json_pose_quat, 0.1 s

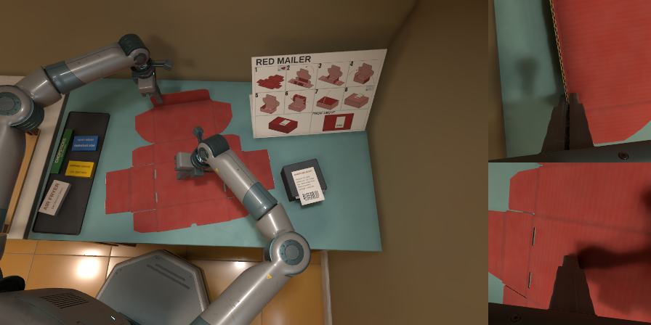R 563 14 816, -27 47 -84, 48 -69 -54, 0. L 784 228 848, 1 0 -100, -82 -57 -1, 2. Base. Camera 395 -320 1759, 31 15 -94, 44 -90 0
{"right": {"position": [0.563, 0.014, 0.816], "rotation": [0.275, -0.918, -0.280, 0.063], "gripper": 0.000}, "left": {"position": [0.784, 0.228, 0.848], "rotation": [0.005, -0.886, 0.464, -0.003], "gripper": 0.002}, "base": [0.000, 0.000, 0.000]}

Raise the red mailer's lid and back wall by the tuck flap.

{"right": {"position": [0.563, 0.014, 0.807], "rotation": [0.269, -0.920, -0.278, 0.060]}, "left": {"position": [0.784, 0.228, 0.869], "rotation": [-0.003, -0.886, 0.464, 0.002], "gripper": 0.000}}
